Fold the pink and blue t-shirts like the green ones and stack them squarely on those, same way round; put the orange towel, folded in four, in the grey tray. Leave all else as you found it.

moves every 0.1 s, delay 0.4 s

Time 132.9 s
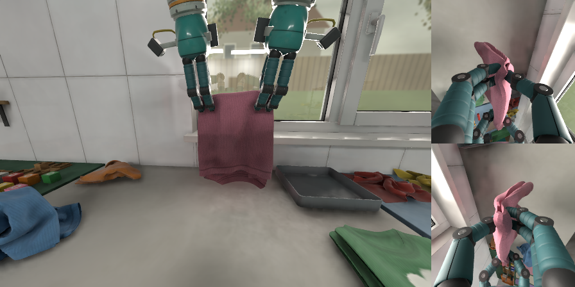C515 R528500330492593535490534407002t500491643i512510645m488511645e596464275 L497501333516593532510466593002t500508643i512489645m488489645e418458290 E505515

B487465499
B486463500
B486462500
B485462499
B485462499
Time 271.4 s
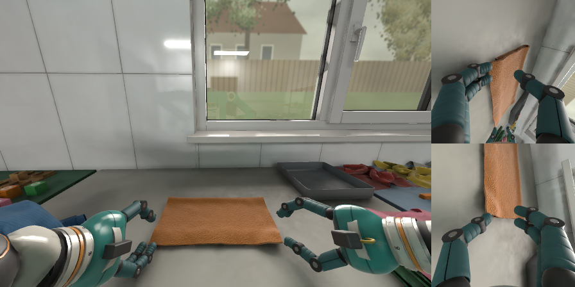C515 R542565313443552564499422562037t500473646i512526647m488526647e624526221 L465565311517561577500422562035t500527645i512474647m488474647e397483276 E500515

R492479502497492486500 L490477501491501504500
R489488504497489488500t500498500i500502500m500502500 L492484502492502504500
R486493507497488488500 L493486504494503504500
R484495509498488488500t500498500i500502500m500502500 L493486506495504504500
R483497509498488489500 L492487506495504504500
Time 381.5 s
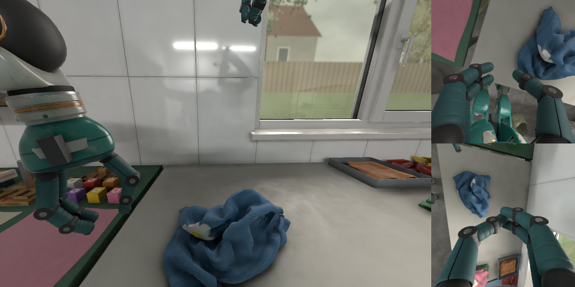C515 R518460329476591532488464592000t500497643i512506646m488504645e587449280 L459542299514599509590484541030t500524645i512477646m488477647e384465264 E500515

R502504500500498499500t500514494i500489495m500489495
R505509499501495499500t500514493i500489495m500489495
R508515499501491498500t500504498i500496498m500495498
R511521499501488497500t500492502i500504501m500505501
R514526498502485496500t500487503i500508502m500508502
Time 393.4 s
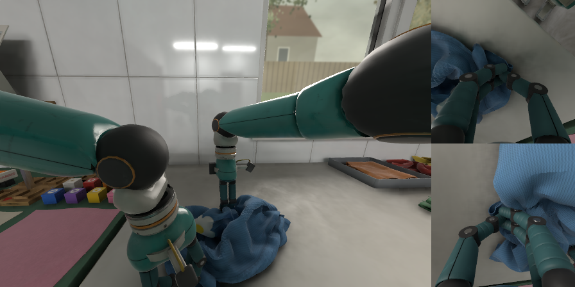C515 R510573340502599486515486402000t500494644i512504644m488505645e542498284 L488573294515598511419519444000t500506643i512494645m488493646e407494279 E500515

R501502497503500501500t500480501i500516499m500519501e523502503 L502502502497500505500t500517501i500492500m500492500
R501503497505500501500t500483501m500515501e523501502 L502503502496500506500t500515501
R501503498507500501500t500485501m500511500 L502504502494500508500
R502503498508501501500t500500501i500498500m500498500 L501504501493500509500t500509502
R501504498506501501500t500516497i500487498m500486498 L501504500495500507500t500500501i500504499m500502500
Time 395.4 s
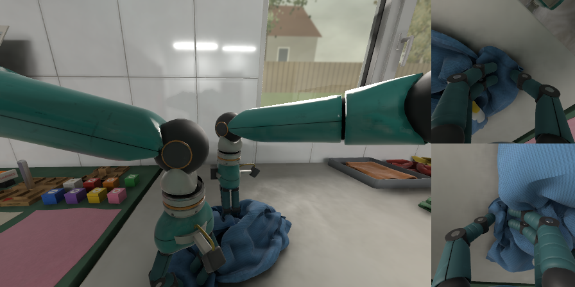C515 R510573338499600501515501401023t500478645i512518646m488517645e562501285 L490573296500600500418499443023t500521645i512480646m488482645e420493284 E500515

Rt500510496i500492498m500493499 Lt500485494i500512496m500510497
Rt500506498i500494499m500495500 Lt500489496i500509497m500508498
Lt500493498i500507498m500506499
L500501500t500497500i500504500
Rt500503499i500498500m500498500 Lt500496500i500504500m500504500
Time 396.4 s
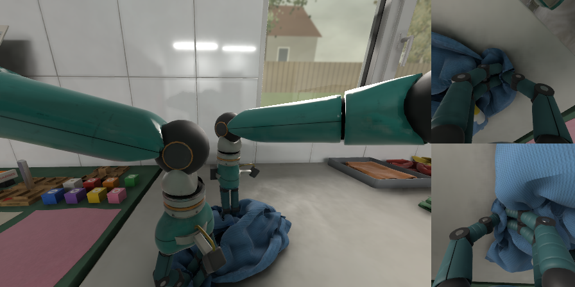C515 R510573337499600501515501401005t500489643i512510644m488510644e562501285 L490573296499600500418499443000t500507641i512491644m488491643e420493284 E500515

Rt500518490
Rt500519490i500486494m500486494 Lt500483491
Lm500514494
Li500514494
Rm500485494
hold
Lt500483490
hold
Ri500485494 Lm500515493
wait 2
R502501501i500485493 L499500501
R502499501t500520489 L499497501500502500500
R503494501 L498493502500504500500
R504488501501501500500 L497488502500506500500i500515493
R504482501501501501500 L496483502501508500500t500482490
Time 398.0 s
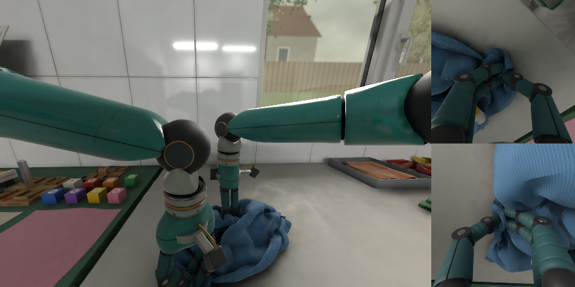C515 R510573337499600501515501401002t500490643i512508644m488509644e562501285 L490573296499600500418499443000t500506642i512493644m488493644e420493284 E500515

R504480500 L495479502501510500500
R505478501500501501500 L495478502501511500500
R505478501501501501500 L494478503501511501500
R506477501501501501500 L494478502501511501500
R506477500500501501500 L494478503501511500500
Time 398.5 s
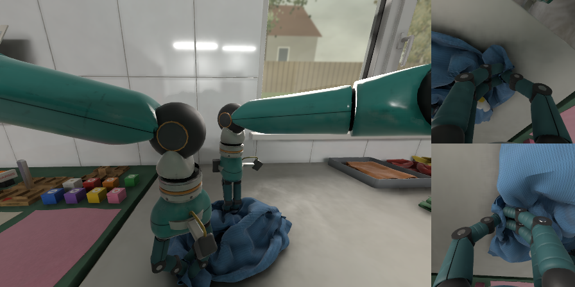C515 R512566338499600502514502401001t500490643i512507644m488509644e566497285 L488565297499600501411500454000t500506642i512493645m488493644e417488284 E500515

R505477500500501501500 L494477503500511500500
R505478501501501501500 L494478503500511500500e493482499
R506478501501501501500 L494478503501511500500
R508478500500501501500 L493478504501511500500
R508478499500501501500 L493478504501512500500
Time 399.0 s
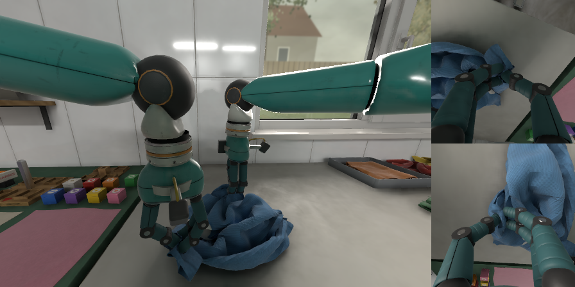C515 R515552338497600504512504401001t500490643i512507644m488509644e572492286 L485552299499600503403500476000t500506642i512493645m488493644e413479284 E500515

R509479499501501501500 L492479505502513500500
R510480499502501502500 L491480505502513501500
R512481498 L491481505502514501500
R513482497501501501500 L491482506502515500500
R513481497501501501500e516488496 L491482507502515500500
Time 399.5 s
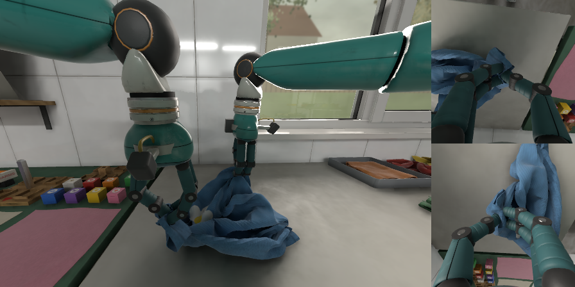C515 R519539338494600506510507401001t500490643i512507644m488509644e578486286 L481539301501600507400501498000t500506642i512493645m488493644e408471282 E500515

R513482497501501501500 L490482507503515500500
R514482497501501502500 L490481507503515500500
R514482497502501502500 L490482507502515500500
R514482497 L490482508502515500500
R514482497501501501500 L489482508502515500500
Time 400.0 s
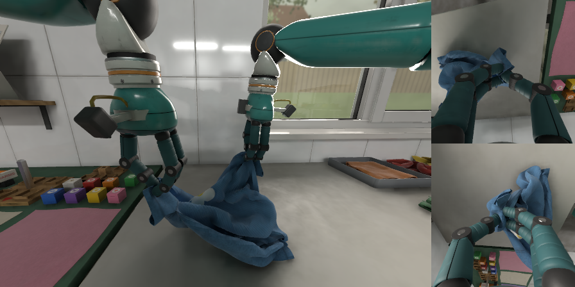C515 R526529336492599509508510401001t500490643i512507644m488509644e587481284 L476529305503599511403500526000t500505642i512493645m488493644e403465279 E500515

R514482497502501501500 L490482507503515500500
R514482497502501501500 L490482507503515500500
R514481497501501501500 L490482507502515500500
R514481496501500502500 L490481508502515500500
R514482497502500502500 L490482508503515500500e491491491
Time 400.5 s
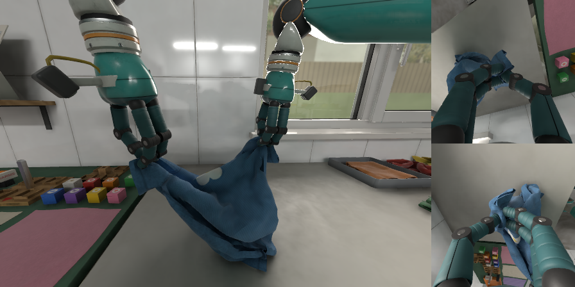C515 R533520335490599512506513401001t500490643i512507644m488508644e595477281 L471520309506599514413499550000t500505642i512493645m488493644e397461274 E500515

R514483497502501501500 L490482507503515500500
R513482497501501501500 L490482506502514500500
R510485497501501501500 L491485506502512500500
R508489498 L493489505502509500500
R506492499 L496493504501506500500
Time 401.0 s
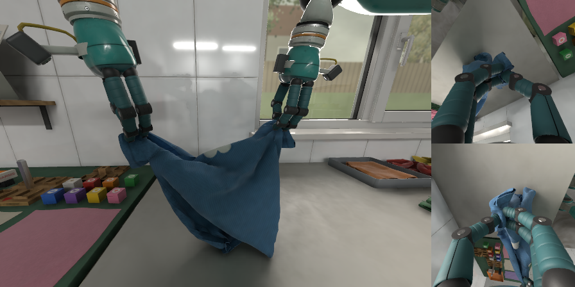C515 R541509333487598516504517401001t500490643i512507644m488508644e602473277 L465509313511598517433495574000t500505642i512493645m488493644e392456270 E500515

R504495500 L498495502501504500500
R502498500 L499498501
L499499500500501500500
L500500500
hold
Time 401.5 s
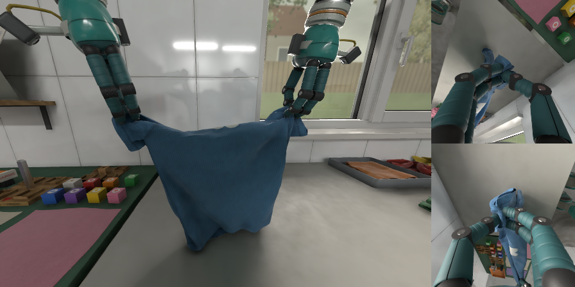C515 R545504332486598517503517402001t500490643i512507644m488508644e605470275 L462504315514597518443493582000t500505642i512493645m488493644e390455268 E500515

hold
hold
R500500500501500501500
hold
R501500500500500500500
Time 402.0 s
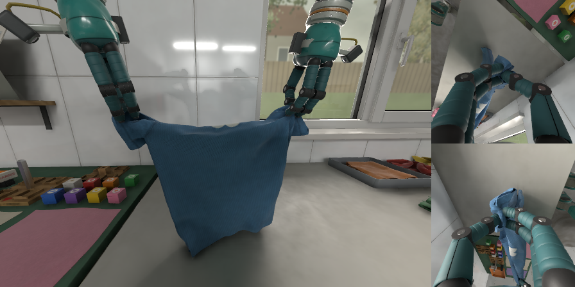C515 R545504332487598517503517402001t500490643i512507644m488508644e605470275 L462504315514598517444494582000t500505642i512493645m488493644e390455268 E500515

R500500500
hold
hold
hold
hold
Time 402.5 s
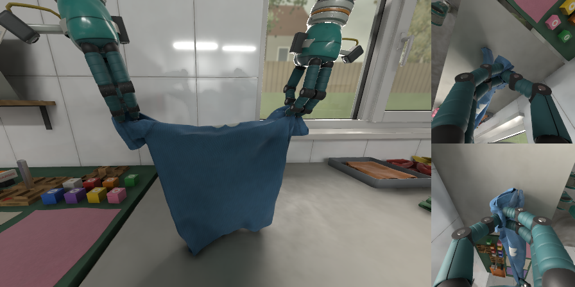C515 R545504332486598517503518402001t500490643i512507644m488508644e606471275 L462504315514598517444494582000t500505642i512493645m488493644e390455268 E500515

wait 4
R500499499 L500499500500501500500
R500498497501501500500 L499498501501503500500
R500495493 L499495501502505501500
R500493490501501500500 L499493501502507502500
R499491488501502500500 L499491502503509502500
R499490486501502501500 L499490502503511502500
R499490486501502501500 L499489502503511503500
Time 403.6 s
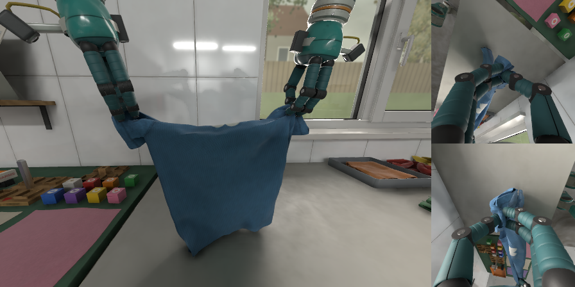C515 R545503330486597518502519402001t500490643i512507644m488508644e607470274 L462503315514597518448492585000t500505642i512493645m488493644e389455267 E500515

R500490486501502500500 L499489502503511503500
R500489486502501500500 L498490502504511502500
R500490486502501500500 L497490502504511502500
R500491487501502500500e506492494 L498491502503510502500
R500492490 L499492502502509502500
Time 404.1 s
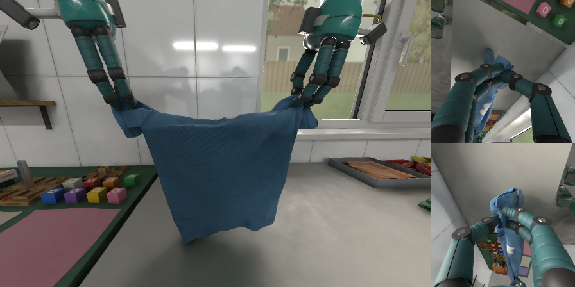C515 R544497323486597521499521402001t500490643i512507644m488508644e610468272 L462497316514597521467484593000t500505642i512493645m488493644e390453267 E500515

R499494493500501501500 L500494501502506502500
R499497496 L500497501501503501500
R500499498 L500499500501502500500
R500499499
L500500500
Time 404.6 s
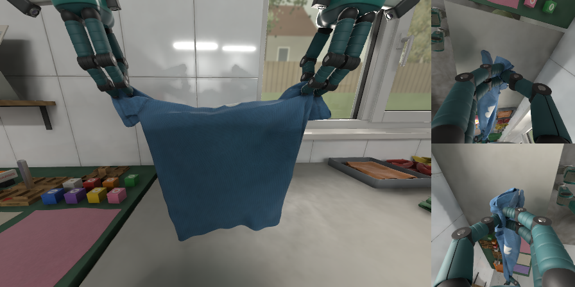C515 R544493317486596524496523403001t500490643i512507644m488508644e612465269 L461493317514596524482479596000t500505642i512493645m488493644e389452266 E500515

R500500500501500500500
hold
hold
hold
hold
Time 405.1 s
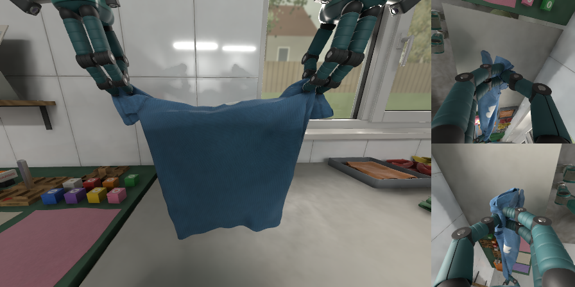C515 R544493317486596524496524403001t500490643i512507644m488508644e612465269 L461493317514596524483478596000t500505642i512493645m488493644e389452266 E500515

B500498500
B501494500
B503489500
B504484500
B505479500
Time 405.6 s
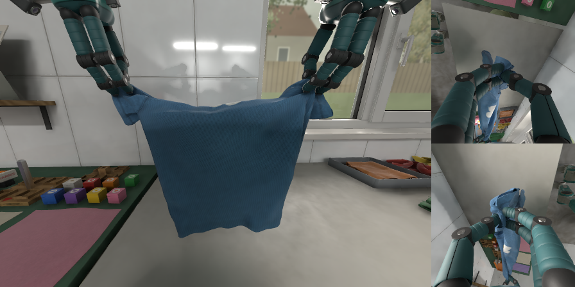C515 R544493317486596524496524403001t500490643i512507644m488508644e612465269 L461493317514596524483478596000t500505642i512493645m488493644e389452266 E500515

B506475500
B506472500
B507469501
B508466501
B508465500
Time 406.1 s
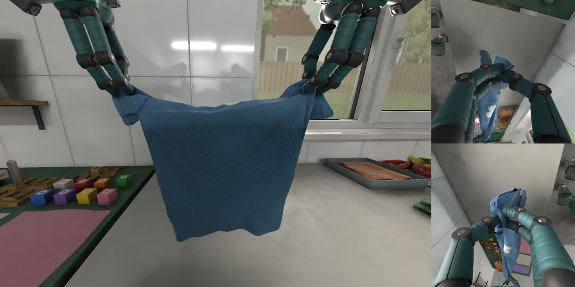C515 R544493317486596524496524403001t500490643i512507644m488508644e611465269 L461493317514596524483478596000t500505642i512493645m488493644e388452266 E500515

B508463500
B508463500
B508463500
B508464500
B508466501
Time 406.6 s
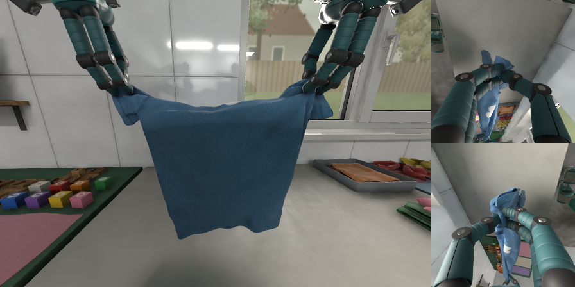C515 R544493317486596524496524403001t500490643i512507644m488508644e610465269 L461493317514596524483478596000t500505642i512493645m488493644e387452266 E500515

B507469501
B507471500
B506474500
B505478500
B504483500
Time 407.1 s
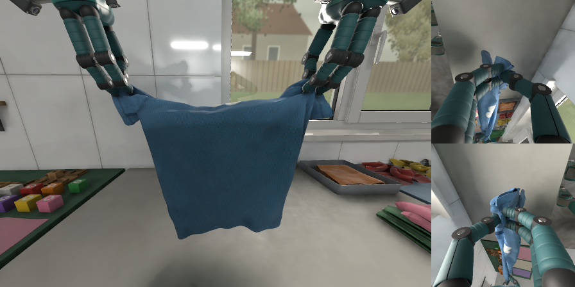C515 R544493317486596524496524403001t500490643i512507644m488508644e612465269 L461493317514596524483478596000t500505642i512493645m488493644e389452266 E500515

B503488500
B502492500
hold
hold
hold
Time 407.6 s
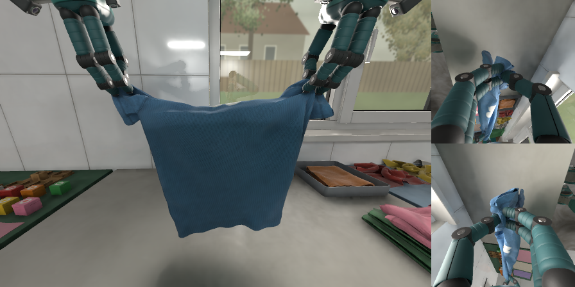C515 R544493317486596524496524403001t500490643i512507644m488508644e612465269 L461493317514596524483478596000t500505642i512493645m488493644e389452266 E500515

hold
hold
hold
hold
hold
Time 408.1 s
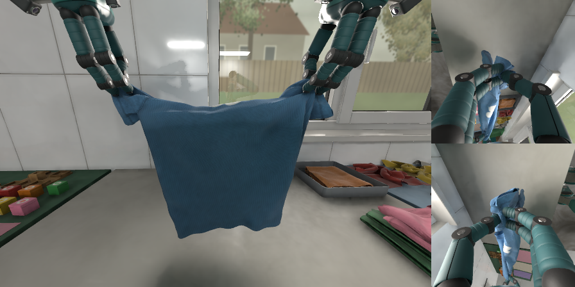C515 R544493317486596524496524403001t500490643i512507644m488508644e613465269 L461493317514596524483478596000t500505642i512493645m488493644e389452266 E500515

hold
hold
hold
hold
hold
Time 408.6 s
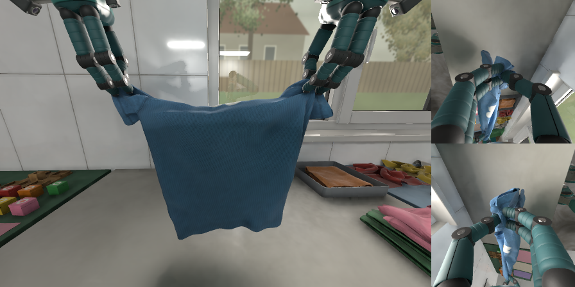C515 R544493317486596524496524403001t500490643i512507644m488508644e612465269 L461493317514596524483478596000t500505642i512493645m488493644e389452266 E500515

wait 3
R500500502 L500500502
R500500505501500500500 L500500505501500500500
R500501510 L500501510
R500501514502500500500 L500501514502501500500
R500501519503500500500 L500502519503501500500
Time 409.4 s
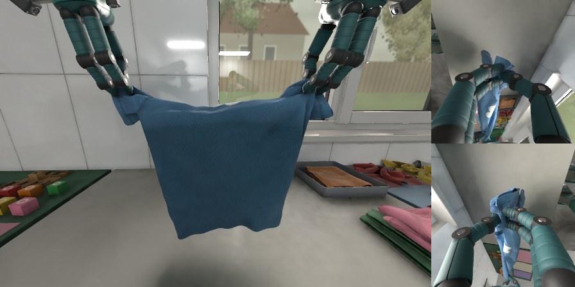C515 R544493317486596524496524403001t500490643i512507644m488508644e612465269 L461493318514596524483478596000t500505642i512493645m488493644e389452266 E500515

R500501522504500500500 L500502523504501501500
R500502525504500500500 L500502525504501501500
R500502525504500500500 L500502525504501500500
R500502525504501500500 L499502525504500500500
R500502526504501500500 L500502526504500500500
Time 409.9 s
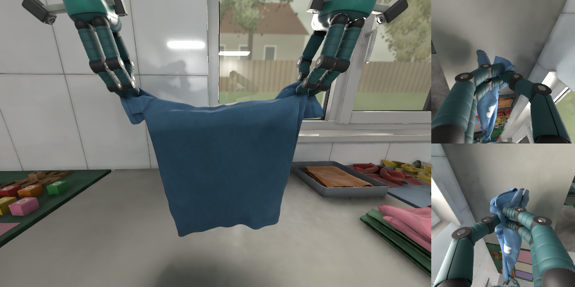C515 R544494325486595527496527404001t500490643i512507644m488508644e610466271 L461494325514595527484475595000t500505642i512493645m488493644e392454269 E500515

R500502526504500500500 L500501526504501500500
R500502525504500500500m500486494 L500502525504501500500
R499501525504500500500 L500501525504501501500e510500507
R499501525504500500500 L500502525504501501500e511500507
R500503525504500500500 L500503525504500500500e510503507
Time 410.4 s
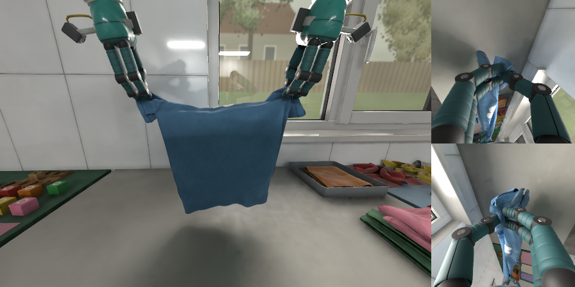C515 R544495340486593534496534406001t500490643i512507644m488508644e605467275 L461495341514593534486468594000t500505642i512493645m488493644e397456273 E500515

R500507524504500500500 L500507525504500500500e509506507
R500513522504500500500 L500512523504500500500e508508507
R500515518504501500500 L500515518504500500500
R500516504 L500516503
R500517490 L500517489
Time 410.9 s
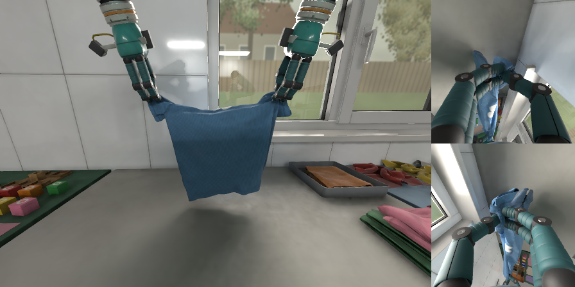C515 R544497354486591540496540408000t500490643i512506644m488508644e600468279 L461497354514591540487462591000t500505642i512493645m488493644e402458277 E500515

R501515481501500500500 L499516481
R500513477 L500514478
R500512476 L500512477
R500512476 L500511476
R500511477 L500511476
